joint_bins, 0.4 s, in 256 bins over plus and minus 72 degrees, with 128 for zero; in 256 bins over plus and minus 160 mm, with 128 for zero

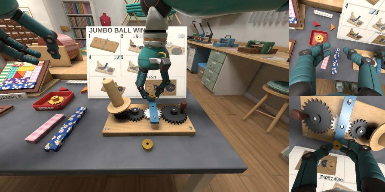R joints 85 30 -71 80 79 -87 -42, 495 -26 71, 0 0 -100, -31 95 0, 15, tips 0 -18 145, 12 16 146, -12 14 146. L joints 76 82 -62 135 -121 76 -6, 463 245 202, 58 1 -81, 11 -99 7, 31, tips 0 25 146, 12 -24 147, -12 -23 146. Torso joints 476. Base. Head 0 32. Camera 198 0 251, 85 0 -53, 0 -100 0

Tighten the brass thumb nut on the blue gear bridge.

125 127 133 128 125 124 217 1 128 128 128 128 128 128 128 128 128 128 128 128 128 128 128 128 64 128 128 128 128 128 128 128 128 128 127 128 128 128 128 128
